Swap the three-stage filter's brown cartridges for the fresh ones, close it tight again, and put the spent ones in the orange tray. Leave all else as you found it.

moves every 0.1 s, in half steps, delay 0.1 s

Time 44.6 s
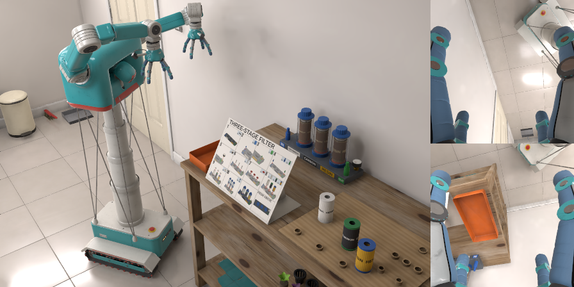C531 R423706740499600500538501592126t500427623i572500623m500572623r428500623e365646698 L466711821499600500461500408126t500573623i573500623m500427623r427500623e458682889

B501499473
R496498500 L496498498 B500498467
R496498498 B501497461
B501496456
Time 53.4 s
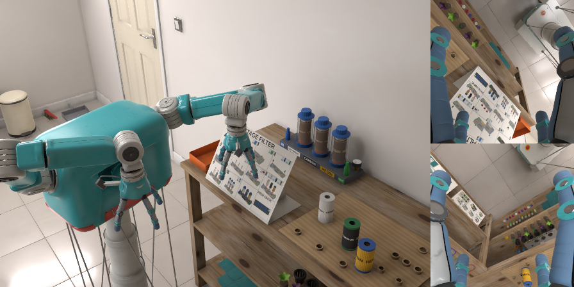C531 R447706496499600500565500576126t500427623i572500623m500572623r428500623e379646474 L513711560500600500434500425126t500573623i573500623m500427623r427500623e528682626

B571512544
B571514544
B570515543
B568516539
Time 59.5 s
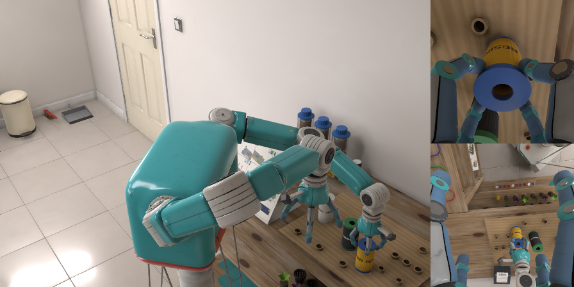C531 R552706487499600500525500597126t500427623i572500623m500572623r428500623e500646437 L613788546500600500475500403050t500532622i532500622m500468622r468500622e570717602

Lt500474488r536500481
Lt500475489i465500482m500535482
L496494500r535500482
hold
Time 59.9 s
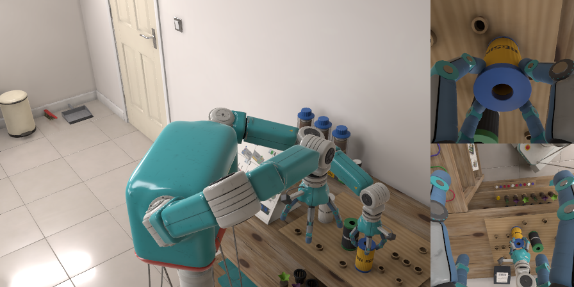C531 R552706487499600500525500597126t500427623i572500623m500572623r428500623e500646437 L613788546500600500475500403050t500532622i532500622m500468622r468500622e570717602

L498484500
L498464500
L498438504
L497412510
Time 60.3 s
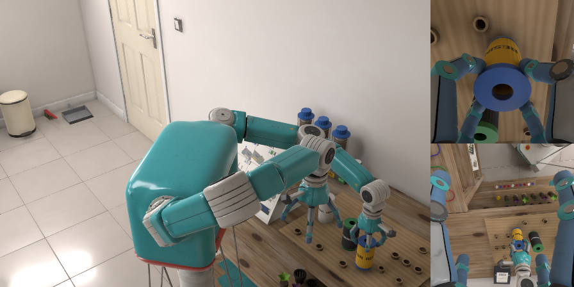C531 R552706487499600500525500597126t500427623i572500623m500572623r428500623e500646437 L613781547500600500475500403050t500532622i532500622m500468622r468500622e571713604

L495398526
L493400546
L493414568
L490434583
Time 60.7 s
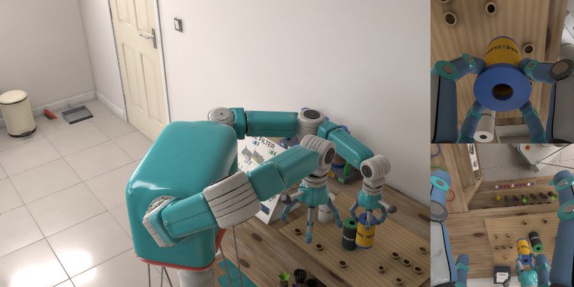C531 R552706487499600500525500597126t500427623i572500623m500572623r428500623e500646437 L612761556500600500474500403050t500532622i532500622m500468622r468500622e573702616

L488450597
L486470603
L485484607
L483492609
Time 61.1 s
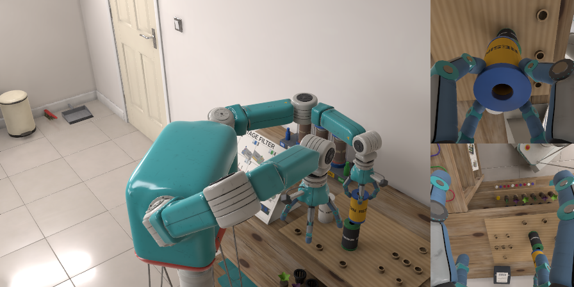C531 R552706487499600500525500597126t500427623i572500623m500572623r428500623e500646437 L610754578501600500474501403050t500532622i532500622m500468622r468500622e569698637

L481496611
L479498610500500502500
L479500608
L477500606
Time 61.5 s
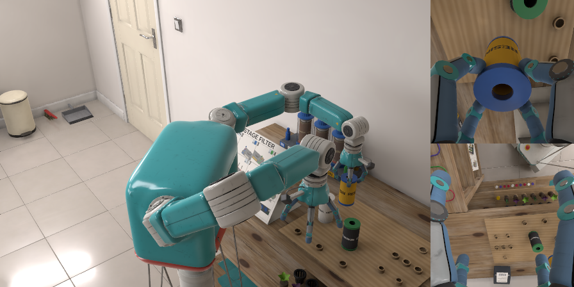C531 R552706487499600500525500597126t500427623i572500623m500572623r428500623e500646437 L606754602500600500475500403050t500532622i532500622m500468622r468500622e559696657

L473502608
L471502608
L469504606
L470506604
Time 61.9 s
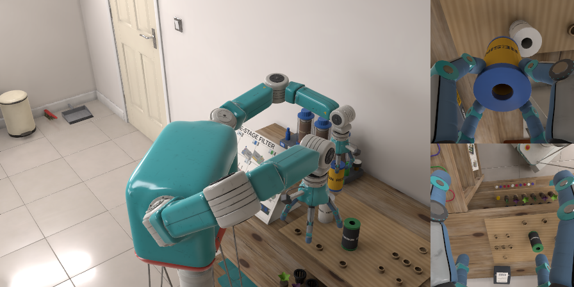C531 R552706487499600500525500597126t500427623i572500623m500572623r428500623e500646437 L601756626500600500475500403050t500532622i532500622m500468622r468500622e545693672

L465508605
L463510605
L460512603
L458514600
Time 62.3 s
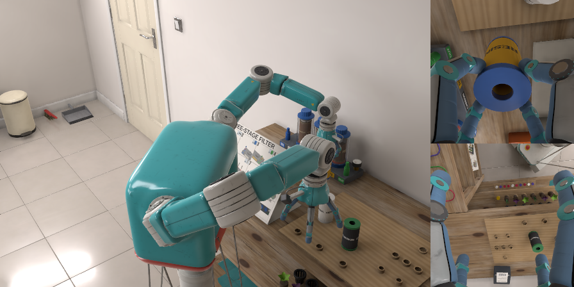C531 R552706487499600500525500597126t500427623i572500623m500572623r428500623e500646437 L593759648500600500475500403032t500524620i522500619m500478619r478500619e531688681

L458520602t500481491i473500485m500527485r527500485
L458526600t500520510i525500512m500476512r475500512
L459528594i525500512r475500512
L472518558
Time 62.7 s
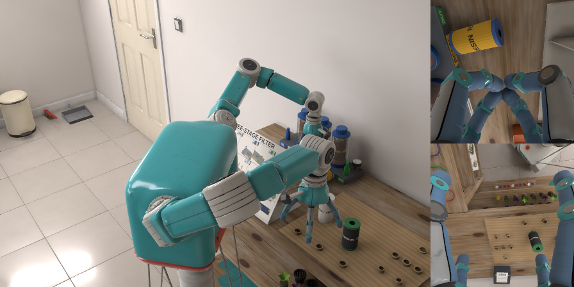C531 R552706487499600500525500597126t500427623i572500623m500572623r428500623e500646437 L584764670500600500475500403030t500524622i520500621m500480620r480500620e519683685

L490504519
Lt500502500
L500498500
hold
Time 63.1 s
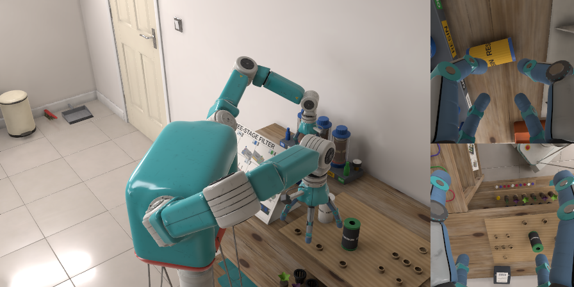C531 R552706487499600500525500597126t500427623i572500623m500572623r428500623e500646437 L583765672500600500475500403047t500531623i530500623m500470623r470500623e518682685

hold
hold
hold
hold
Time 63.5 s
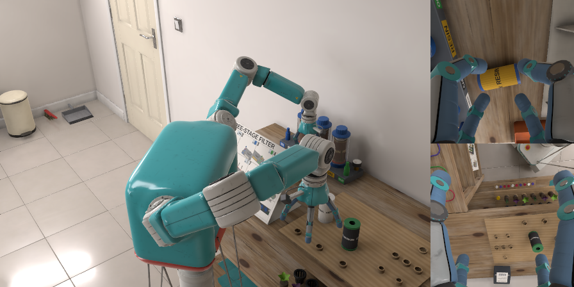C531 R552706487499600500525500597126t500427623i572500623m500572623r428500623e500646437 L583765672500600500475500403047t500531623i531500623m500470623r470500623e518682685

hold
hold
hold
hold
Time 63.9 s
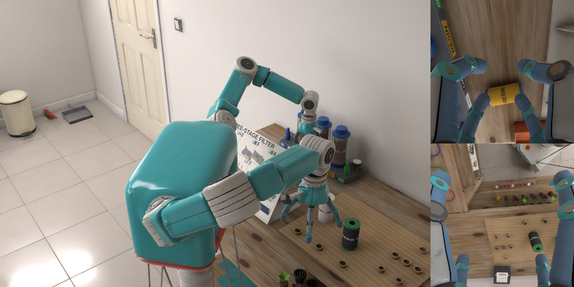C531 R552706487499600500525500597126t500427623i572500623m500572623r428500623e500646437 L583765672500600500475500403047t500531623i531500623m500470623r470500623e518682685

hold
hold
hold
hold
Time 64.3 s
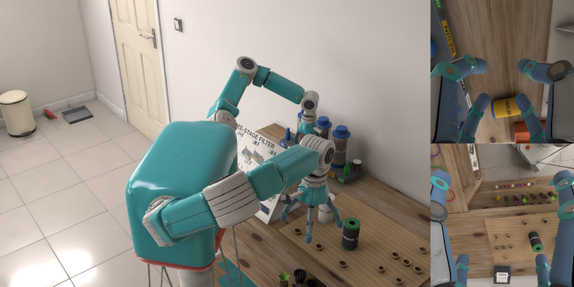C531 R552706487499600500525500597126t500427623i572500623m500572623r428500623e500646437 L583765672500600500475500403047t500531623i531500623m500470623r470500623e518682685

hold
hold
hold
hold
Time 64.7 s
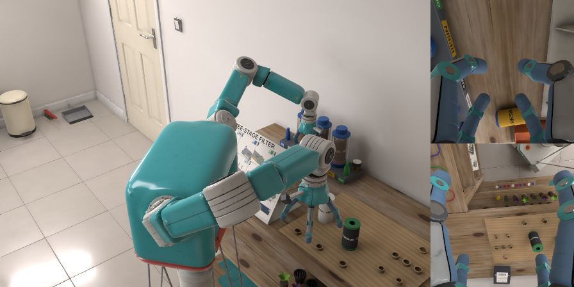C531 R552706487499600500525500597126t500427623i572500623m500572623r428500623e500646437 L583765672500600500475500403047t500531623i531500623m500470623r470500623e518682685

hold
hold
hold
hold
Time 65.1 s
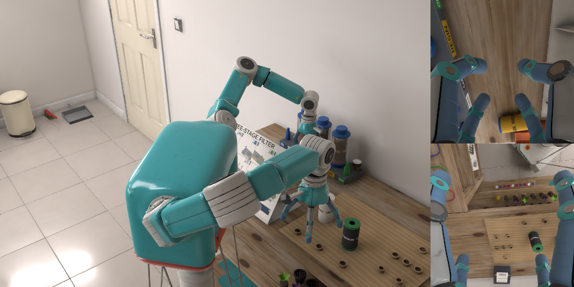C531 R552706487499600500525500597126t500427623i572500623m500572623r428500623e500646437 L583765672500600500475500403047t500531623i531500623m500470623r470500623e518682685

L480508536502496496500t500504500i504500500m500495500r496500500
L465518571505494494500t500512500i513500500m500487500r487500500
L457520586505492492500t500520500i520500500m500479500r480500500
L457520586505492492500t500524500i525500500m500475500r475500500
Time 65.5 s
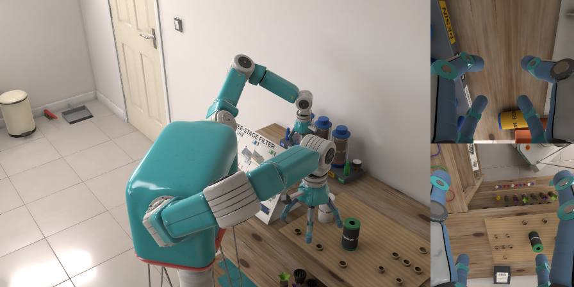C531 R552706487499600500525500597126t500427623i572500623m500572623r428500623e501646437 L577769685503600503479503402070t500542623i541500624m500459624r459500623e513679685

L457520586505492494500
L460522582505492494500
L459522584505492492500
L459522584505492492500
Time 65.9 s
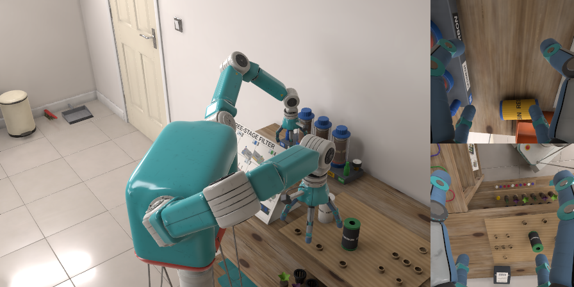C531 R552706487499600500525500597126t500427623i572500623m500572623r428500623e501646437 L569774703508599506485507401104t500559623i559500624m500441623r441500623e509677686

L459520584507492495500
L459520584507492495500
L460522582505492494500
L460522582505494492500
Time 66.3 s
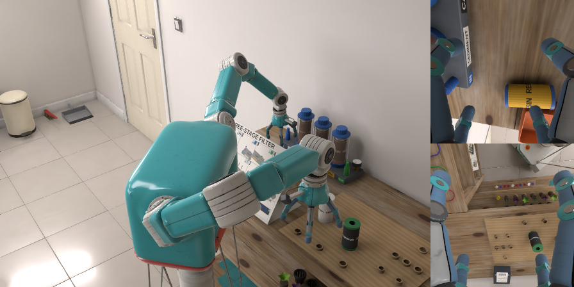C531 R552706487499600500525500597126t500427623i572500623m500572623r428500623e500646437 L560779722512599511492512401105t500559623i559500624m500441623r441500623e509678686

L460522582505494492500
L460520582507492493500
L460522582507492495500
L462520577505494494500
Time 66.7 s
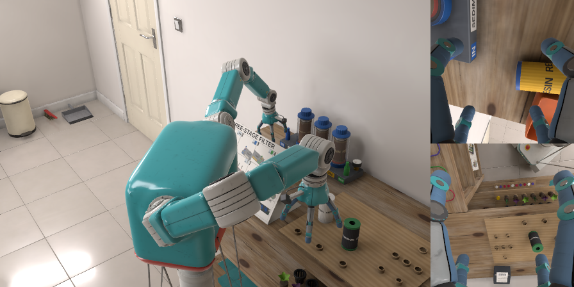C531 R552706487499600500525500597126t500427623i572500623m500572623r428500623e500646437 L552785741516597516499516401105t500559623i559500623m500441623r441500623e512685688

L477510546502496496500
L492502515
hold
hold
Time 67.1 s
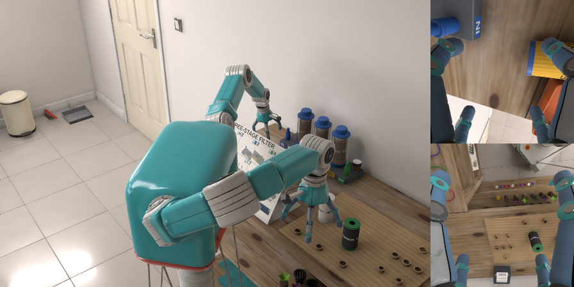C531 R552706487499600500525500597126t500427623i572500623m500572623r428500623e500646437 L549786747517597517501517402105t500559623i559500623m500441623r441500623e513689688

L500498500
hold
L500510500
L500532500
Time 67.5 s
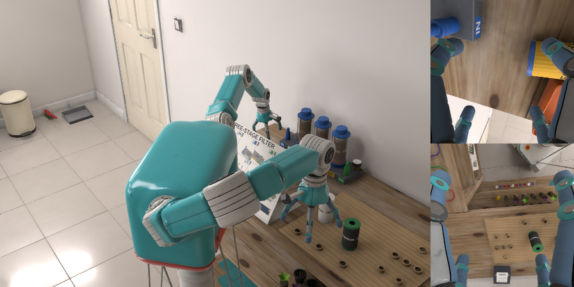C531 R552706487499600500525500597126t500427623i572500623m500572623r428500623e501646437 L549787747517597517501517402105t500559623i559500623m500441623r441500623e513689688

L500548500500502500500
L500552502
L500550502
L498546500
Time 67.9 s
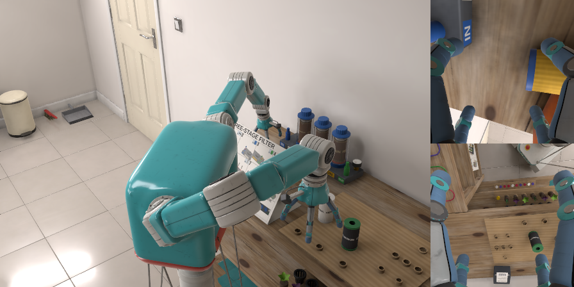C531 R552706487499600500525500597126t500427623i572500623m500572623r428500623e501646437 L549799747517597517500517401105t500559623i559500623m500441623r441500623e516699689

L502534496
L509516491
Re500500500 L513504487e513498495
L514498485
